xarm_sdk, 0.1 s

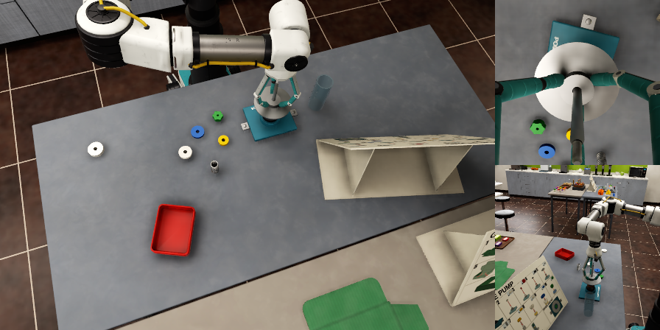R 489 22 935, 0 0 -100, 92 -39 0, 34, tips 0 -24 199, 21 12 199, -20 12 199. Base. Camera 934 -310 1791, -32 19 -93, 43 90 4
arm.set_servo_cartesian([488.5, 22.3, 934.9, -179.9, 0.0, 66.8])
arm.set_gripper_position(167)
arm.move_thumb(0.0, -23.7, 199.2)
arm.move_index(20.6, 12.1, 199.3)
arm.move_middle(-19.6, 11.9, 199.1)
base.move(0.0, 0.0, 0.0)

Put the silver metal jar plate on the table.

arm.set_servo_cartesian([488.5, 22.2, 963.9, -179.9, 0.0, 66.8])
arm.set_gripper_position(94)
arm.move_thumb(0.0, -14.8, 197.2)
arm.move_index(9.5, 5.1, 196.2)
arm.move_middle(-9.6, 5.3, 196.1)
base.move(0.0, -0.2, 0.0)
